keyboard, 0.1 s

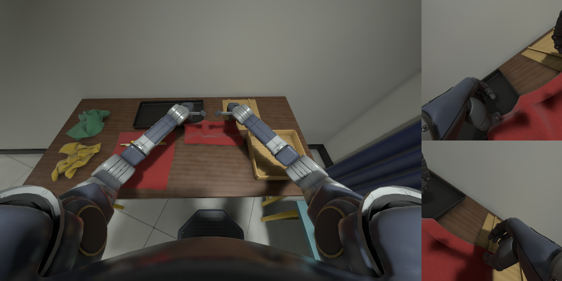R 108 613 556, -6 98 20, 0 -20 98, 31, tips 15 24 124, 21 69 125, 4 70 126, -13 70 122, -27 72 110. L -109 613 556, 6 98 20, -1 20 -98, 31, tips 15 -24 124, 21 -70 125, 4 -70 125, -12 -70 122, -27 -73 110. Base. Head 0 57. Camera 674, 0 84 54, 100 0 0

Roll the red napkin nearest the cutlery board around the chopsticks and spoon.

R> r4 z4 thumb 0 -2 0 index 0 2 0 middle 0 2 0 ring 0 2 0 little 0 2 0 L> r4 z4 thumb 0 2 0 index 0 -2 0 middle 0 -2 0 ring 0 -2 0 little 0 -2 0
